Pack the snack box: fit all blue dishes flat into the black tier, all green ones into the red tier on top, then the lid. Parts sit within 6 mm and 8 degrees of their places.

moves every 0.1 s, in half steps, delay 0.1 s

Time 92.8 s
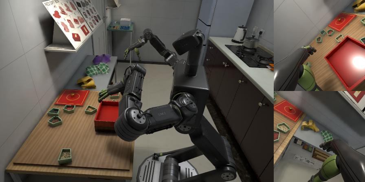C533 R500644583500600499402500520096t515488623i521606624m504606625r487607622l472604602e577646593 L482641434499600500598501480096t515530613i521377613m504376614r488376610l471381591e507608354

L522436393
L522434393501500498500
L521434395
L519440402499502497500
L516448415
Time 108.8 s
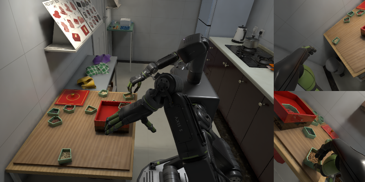C533 R503687531478597493408477469014t515532624i524561625m506561625r490540566l479540559e601620570 L502617362500600500600500496096t515530613i521377613m504376614r488376610l471381591e553619310

hold
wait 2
R497498501
R496500500
R497500501
hold
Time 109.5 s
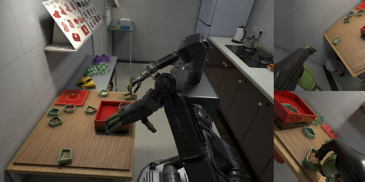C533 R502687531478597493408477469014t515532624i524561625m506561625r490540566l479540559e600620570 L502617362500600500600500496096t515530613i521377613m504376614r488376610l471381591e553619310

hold
hold
R496510500498502499500
R492520498
R492524498497500501500
R496528500
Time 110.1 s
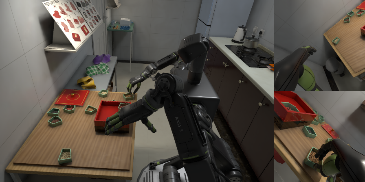C533 R502690531479597492407477470014t515532624i524561625m506561625r490540566l479540559e598622571 L502617362500600500600500496096t515530613i521377613m504376614r488376610l471381591e553619310

R498524499
R498516499
R500508500
hold
hold
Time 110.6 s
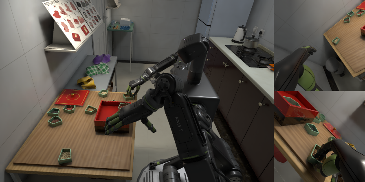C533 R501695531478597492408477470014t515532625i524561625m506561625r490540566l479540559e597623572 L502617362500600500600500496096t515530613i521377613m504376614r488376610l471381591e553619310

hold
R497500501t500506500i500495500m500495500
R497502501
Rt500501500i500495500m500495500
Ri500495500m500495500
Ri500495500m500495500
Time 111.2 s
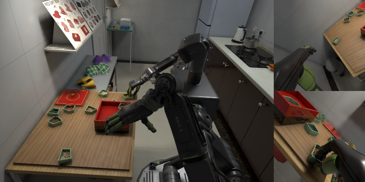C533 R501695531478597492408477470006t515535625i524556626m506556625r490540566l479540559e597624572 L502617362500600500600500496096t515530613i521377613m504376614r488376610l471381591e553619310

Ri500495500m500495500
Rt501506499i500498499m500498499
R500498500t501512497i499496498m499496498r500501498l500500498
R500478500t502518494i498494497m499494496r500500497
R498452499i498492497m499494497l500500497
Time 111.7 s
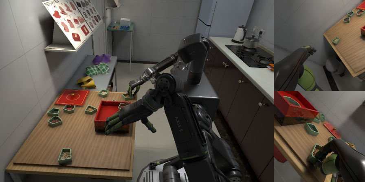C533 R501693531478597492408477470000t515538624i524552625m506553625r490540564l479540558e597622571 L502618362500600500600500496096t515530613i521377613m504376614r488376610l471381591e553619310

R498432492500494500500m500493497r500500497e512470491
R495424481501484498500t501513496r500500497l501501498e507480495
R487426467501468498500r500500497l501501498e493506505
R482432451498454499500m499493496r500500497l501501498e469528514
R479446435497440501500
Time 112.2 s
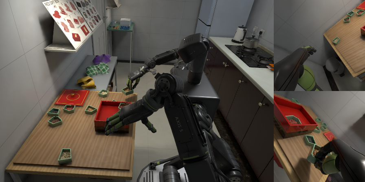C533 R499674524481598488416478450000t515538624i524551625m507553625r490540560l479541555e596621572 L502618362500600500600500496096t515530613i521377613m504376614r488376610l471381591e553619310

R475464426498430499500t502514495r500501497l500500498
R475482423500426500500
R475492423500426500500l500500498
R475496423500428500500
R476498422500428500500r499501499l500501499
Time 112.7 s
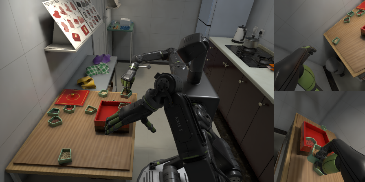C533 R494669503493598479467478408000t515538624i524551625m506552625r490541557l479541552e565631576 L502618362500600500600500496096t515530613i521377613m504376614r488376610l471381591e553618310

R476500422498428499500
R476500422498428499500
R477498423500430500500r500501499l500500499e365518442
R477498423500430500500e368512425
R477498423500430500500
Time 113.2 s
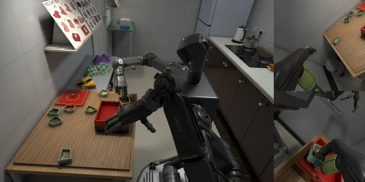C533 R488669482509597479533477409000t515538624i524551625m506552625r490542556l478542551e527638561 L501618362500600500600500496096t515530613i521377613m504376614r488376610l471381591e552619310

R478498421499428502500
R480500422501428503500
R480498422502430501500e406482370
R481498420500430500500e419476359
R482500423500430500500e440484355
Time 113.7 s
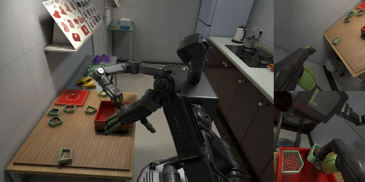C533 R482669460520597489584477451000t515538624i524551625m506552625r490542556l478542551e499637528 L501618362500600500600500496096t515530613i521377613m504376614r488376610l471381591e553618310

R487506437500442500500e458482372
R491506456499460502500e476476408
R495502481501478503500e491482451
R500498496
hold
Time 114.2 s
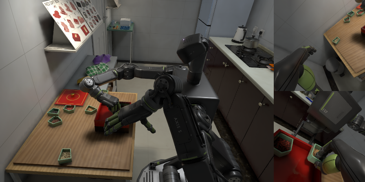C533 R479671450522597496596477481000t515538624i524551625m506552625r490542556l478542551e493633507 L501618362500600500600500496096t515530613i521377613m504376614r488376610l471381591e552618310

hold
hold
R502498501
R503498502
R505498503
